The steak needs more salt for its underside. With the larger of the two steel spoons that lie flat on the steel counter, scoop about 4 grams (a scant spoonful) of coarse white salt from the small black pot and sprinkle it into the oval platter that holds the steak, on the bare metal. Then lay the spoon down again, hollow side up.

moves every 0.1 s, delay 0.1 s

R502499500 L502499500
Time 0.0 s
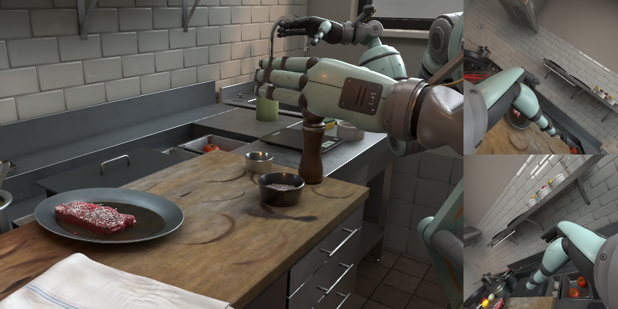C519 R544524566426523437433470568096t515488623i521606624m504606625r487607622e623589542 L524526397477517596594529518096t515512623i521394624m504394625r487393622e612581323

Rm500498500
Ri498500500m500481499r500489501
Ri496500500m500456485r500458494
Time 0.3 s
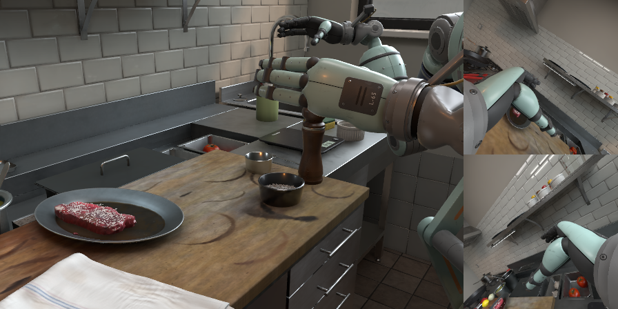C519 R544524566426524437433470568096t515488623i521606624m504605625r487607622e623589542 L524526397477517596594529518096t515512623i521394624m504394625r487393622e612581322

Ri495500500m502444462r502436467
Ri496500500m502457456r503447447
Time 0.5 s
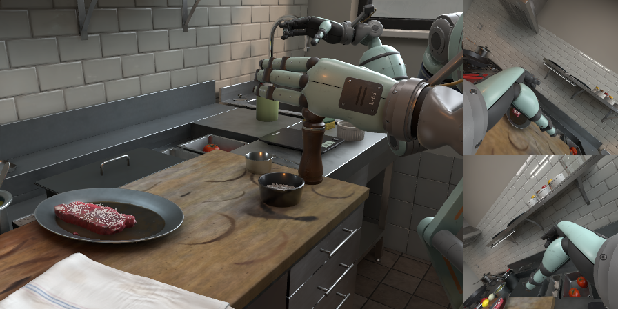C519 R544524566426524437433470568087t515488623i518605624m504574619r487580621e623589542 L524526397477517596594529518096t515512623i521394624m504394625r487393622e612581322

Rm502480467r502475456
Rr501495477
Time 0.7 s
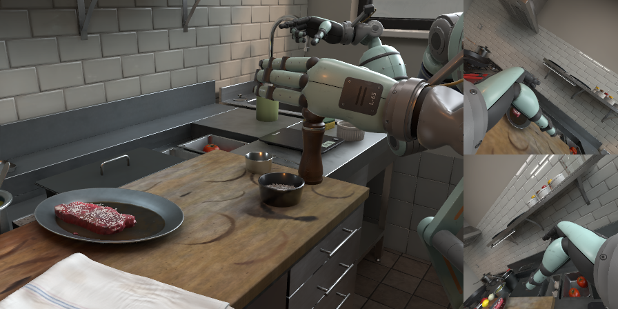C519 R544524566426524437433470568072t515488623i516605624m506546586r490540582e623589542 L524526397477517596594529518096t515512623i521394624m504394625r487393622e612581322

Rm500498493r500499493
Rm500500495r500500495
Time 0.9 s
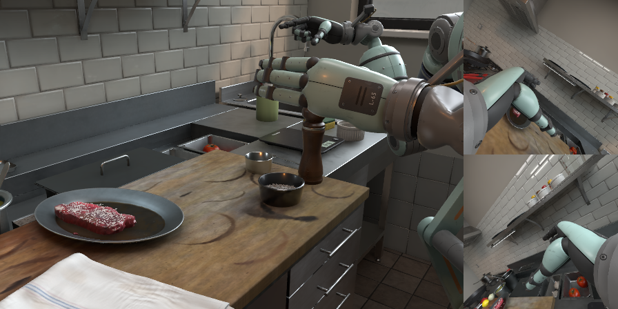C519 R544524566426524437433470568071t515488623i515605624m506543578r490539571e623589542 L524526397477517596594529518096t515512623i521394624m504394625r487393622e612581322

R502497500r500501496 L502496501
R502490500e496490502 L502489501e493490502
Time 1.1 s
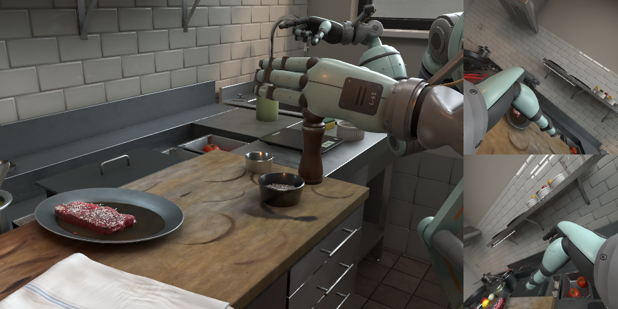C519 R544523566426524437433470568071t515488623i515605624m506543575r490539568e623589542 L524526397477517596594529518096t515512623i521394624m504394625r487393622e612581322

R501481501e496481501 L502481500e494481502
R501476501e496476501 L502476500e495476502
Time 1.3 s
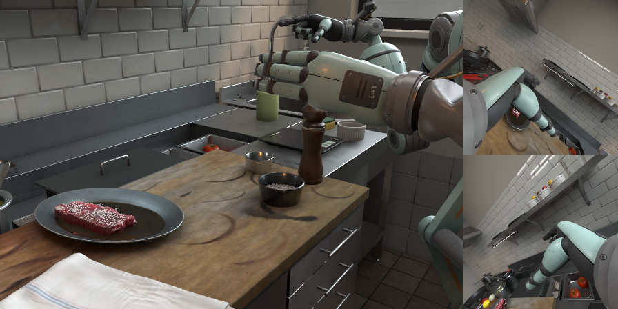C519 R544521566426523437433470568072t515488623i515605624m506543574r490540566e623588542 L524522397477517596594529518096t515512623i521394624m504394625r487393622e611580322

R502480501e496478499 L502479500e495478502
R502485500e497483497 L502485501e497481502
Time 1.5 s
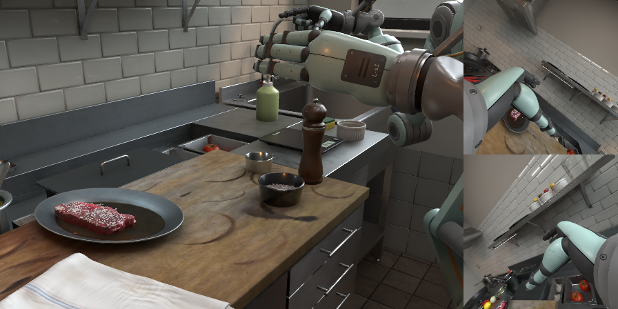C519 R544515566426524437433470568072t515488623i515605624m506544574r490540566e623582543 L524517397477517596594529518096t515512623i521394624m504394625r487393622e611574322

R502493500 L501493501e497490502
hold
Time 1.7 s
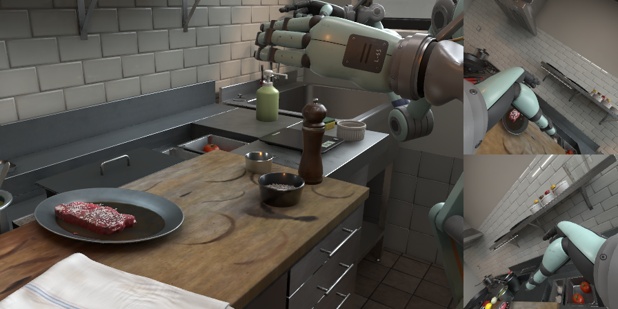C519 R544512566426524437433470568072t515488623i515605624m506544574r490540566e623578542 L524514397477517596594529517096t515512623i521394624m504394625r487393622e612570322

hold
L502498500
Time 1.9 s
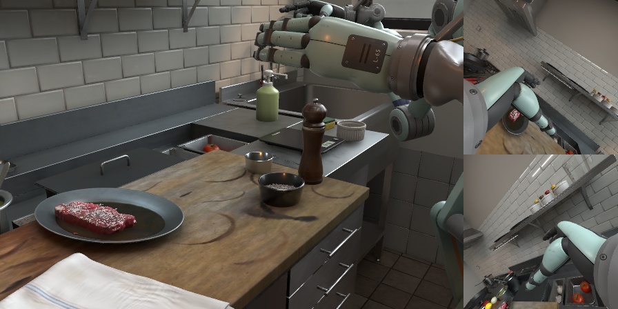C519 R544513566426524437433470568072t515488623i515605624m506544574r490540566e623578541 L524515397477517596594529518096t515512623i521394624m504394625r487393622e612570322

hold
R501498500t500501501i500494502
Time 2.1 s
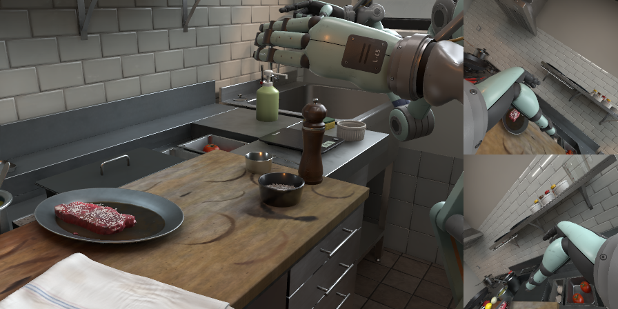C519 R544513566426524437433470568072t515488623i515605624m506544574r490540566e623578541 L524515397477517596594529518096t515512623i521394624m504394625r487393622e612570322

R493495494502502502500t500504501i500490501
R483492487505505503500t500508501i500488501
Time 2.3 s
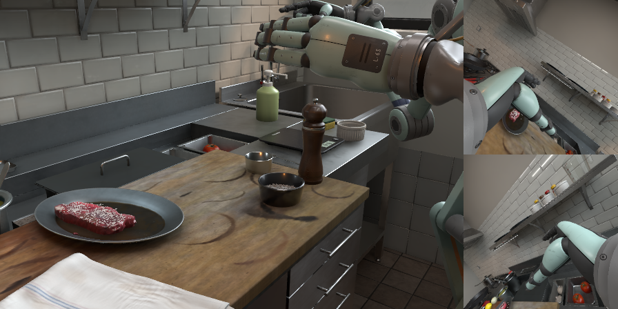C519 R544512566425524438434469568070t515488623i515603625m506543574r490540566e623578542 L524515397477517596594529518096t515512623i521394624m504394625r487393622e612570322

R472489478509508505500t500511501i500489498
R464487471511510507500t500512501i500490493
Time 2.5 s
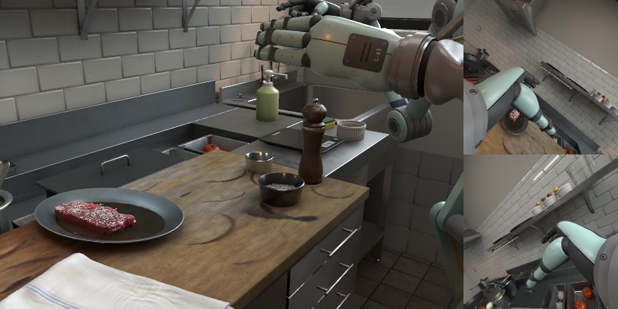C519 R538511562422525443438464570061t515492624i515594625m506543574r490540566e621578541 L524514397477517596594529518096t515512623i521394624m504394625r487393622e612570322

R464490469512510509500t500509500i500490488
R467494469512509511500t500504498i500490484
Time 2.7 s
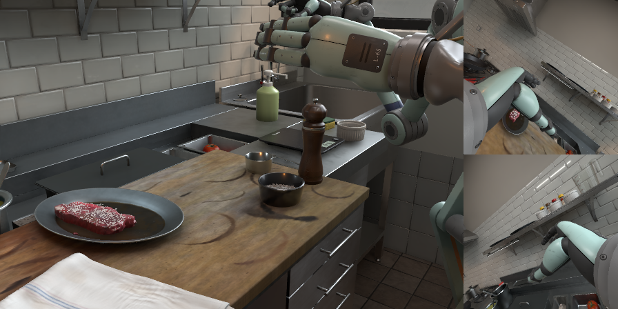C519 R529508556416525451445454570049t515501625i516586621m506543574r490540566e618580539 L524515397477517596594529518096t515512623i521394624m504394625r487393622e612570322

R473499471512507513500t500505494i501491489
R477503473513506514500t500509487i501490494
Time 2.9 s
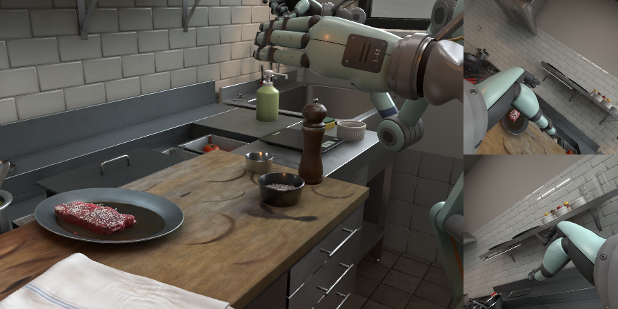C519 R522507549412522459454443568043t515504624i516579611m506543574r490540566e614582534 L524515397477517596594529518096t515512623i521394624m504394625r487393622e612570322

R481506475512505514500t500511483i501490498
R485509476512504514500t500510487i501490500
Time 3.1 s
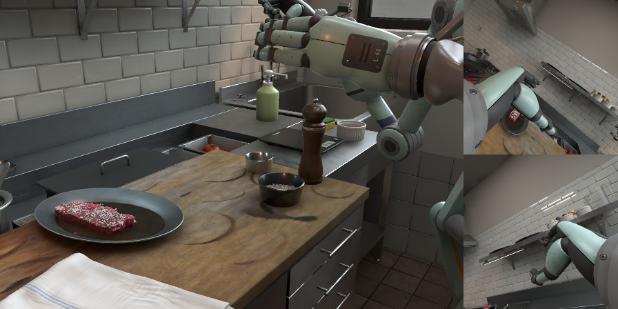C519 R516508543408516465463432564033t516510617i516574608m506543574r490540566e611586527 L524515397477517596594529518096t515512623i521394624m504394625r487393622e612570322

R488511478512502514500t501509493i501495500
R491512480512500515500t501510497i500495500
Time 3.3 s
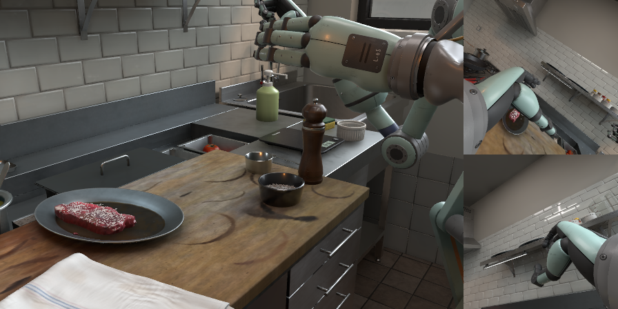C519 R513510538406510468473423558024t516516608i517568608m506543574r490540566e612588520 L524515397477517596594529518096t515512623i521394624m504394625r487393622e612570322

R494512483512498514500t501511499i500496500
R496512485512497513500t501509500i500497500
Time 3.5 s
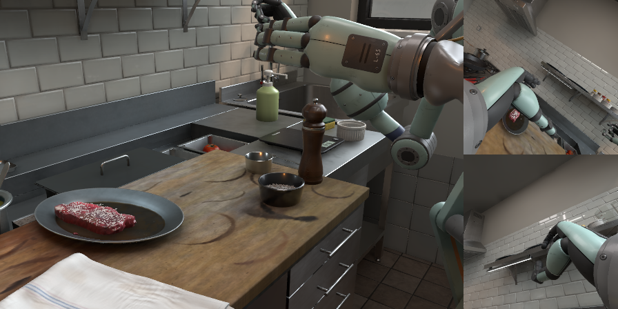C519 R510513533405503468481415550017t516522606i517566608m506543574r490540566e618589521 L524515397477517596594529518096t515512623i521394624m504394625r487393622e612570322

R497513487512497512500t500501500i500497499
R498514487512496512500t500496500i500499500e507452565
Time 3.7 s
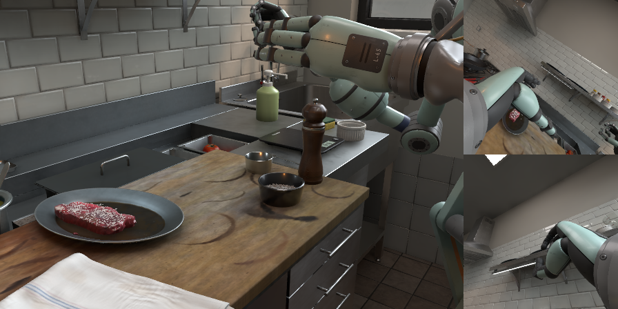C519 R509515529406497466488410541011t517528607i518564608m506543574r490540566e627583533 L524515397477517596594529518096t515512623i521394624m504394625r487393622e612570322

R500514487513494512500t500498500
R501513487513493512500t501503500
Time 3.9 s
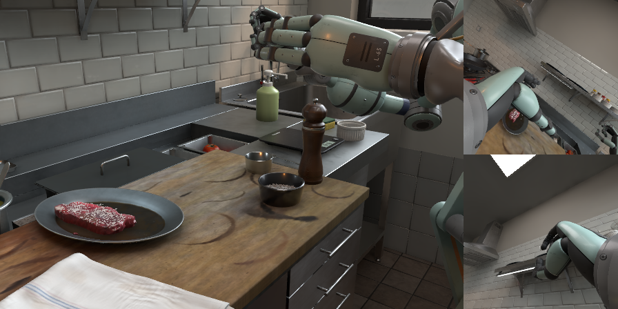C519 R508518526408492462495405531013t517525606i518564608m506543574r490540566e632572548 L524514397477517596594529517096t515512623i521394624m504394625r487393622e612570322

R502513489513493512500
R503512491513492512500t500502499i500498499
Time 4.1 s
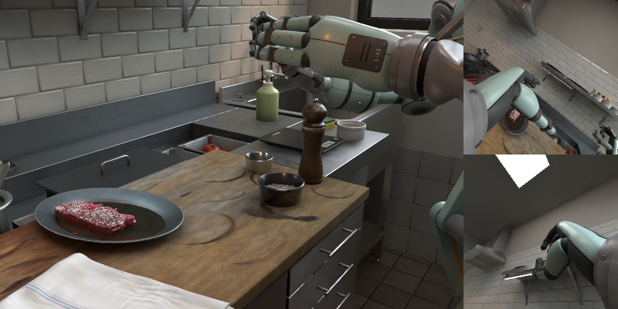C519 R508522523411489456502402521011t517527607i518564608m506543574r490540566e631564556 L524515397477517596594529518096t515512623i521394624m504394625r487393622e612570322

R504512493514491511500t500507497i501492496m500500498r500500498
R505512494514491511500t500501500i500500499m500500501r500500499
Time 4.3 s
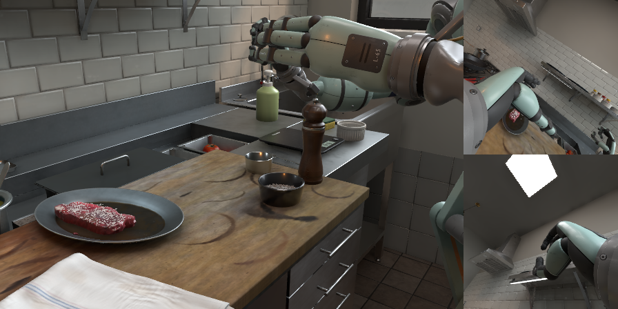C519 R509525521415486449510401511009t517529606i518563608m506543574r490540566e628558561 L524515397477517596594529518096t515512623i521394624m504394625r487393622e612570322

R506512494513491510500t500501501i500502501m500500501r500500501
R506512494513491510500r500500501
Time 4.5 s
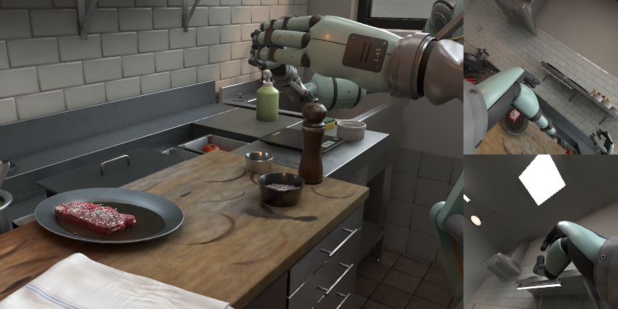C519 R510528519420485442517402502005t517532605i518561606m506543573r490540565e624553564 L524515397477517596594529518096t515512623i521394624m504394625r487393622e612570322

R506512495513491510500
R507512496514491510500
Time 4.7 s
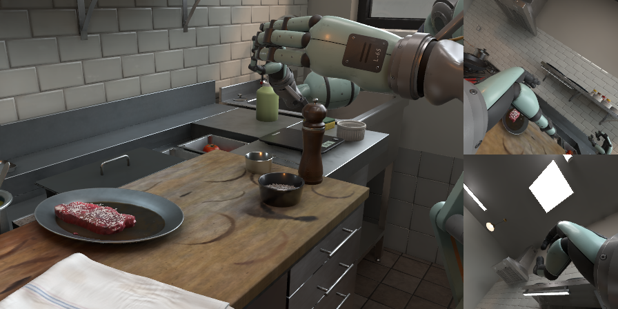C519 R511531517425485436525403494008t517531607i518563608m506543574r490540566e620550566 L524515397477517596594529518096t515512623i521394624m504394625r487393622e612570322

R508511497514491510500
R509511498514491510500
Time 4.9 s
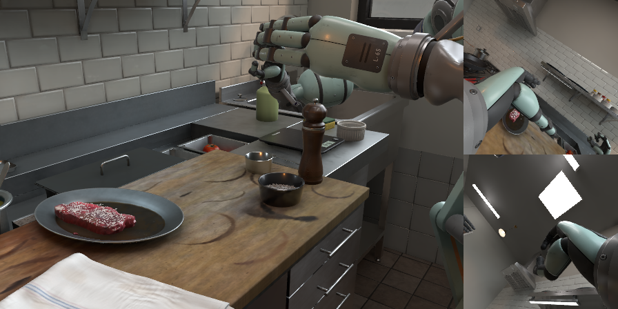C519 R512534516432487427535408484008t517530607i518564608m506543574r490540566e614546568 L524515397477517596594529518096t515512623i521394624m504394625r487393622e612570322

R509511498514491509500
R509511498513491509500
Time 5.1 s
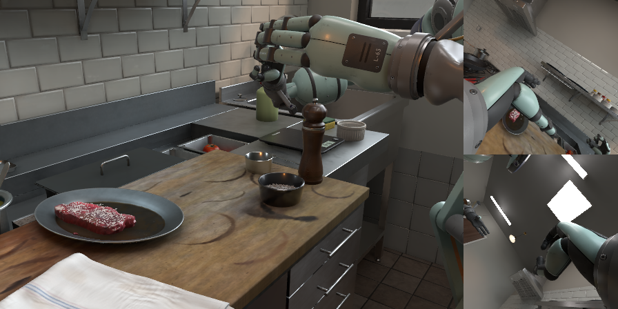C519 R514537515438491422543413477008t517530607i518564608m506543574r490540566e611544568 L524515397477517596594529518096t515512623i521394624m504394625r487393622e612570322

R510511498514490509500
R510510498514490509500
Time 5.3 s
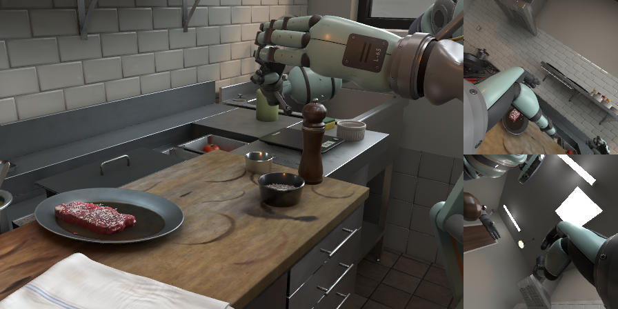C519 R516540515445495417551419472008t517530607i518564608m506543574r490540566e607543568 L524515397477517596594529518096t515512623i521394624m504394625r487393622e612570322

R510510499514491509500
R510511500514491509500
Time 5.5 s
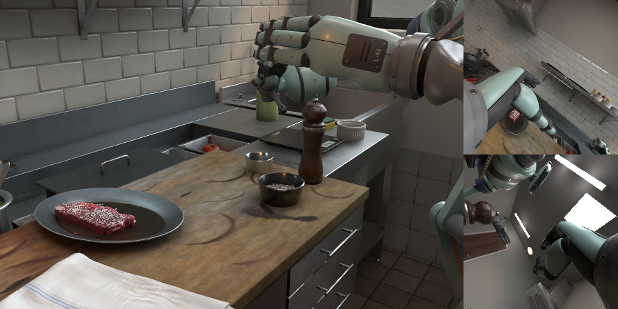C519 R517542514450499413557424468008t517530607i518564608m506543574r490540566e606542568 L524515397477517596594529518096t515512623i521394624m504394625r487393622e612570322

R510511500514490509500
R511510500513490509500
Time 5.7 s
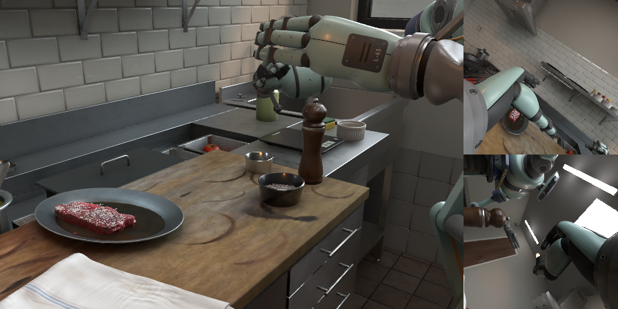C519 R519545514456505410564432465008t517530607i518564608m506543574r490540566e603541568 L524515397477517596594529518096t515512623i521394624m504394625r487393622e612570322

R511510500513490510500
R510510501514491509500
